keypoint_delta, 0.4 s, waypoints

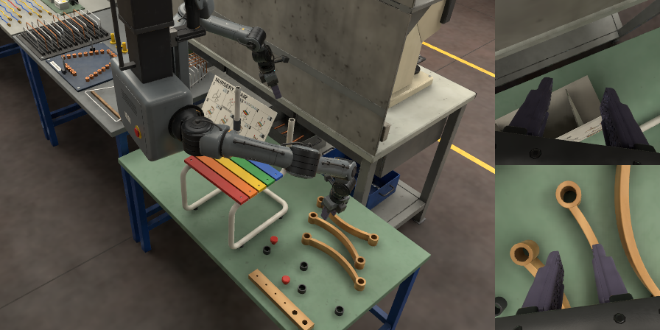R 369 1476 1401, -11 97 21, 84 -2 54, 34. L 172 1269 1949, 37 93 4, 14 -1 -99, 55. Base. Camera 1593, 2 66 75, 100 -3 0

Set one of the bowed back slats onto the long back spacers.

R545565495529505450527507452 L500500500 B500500500
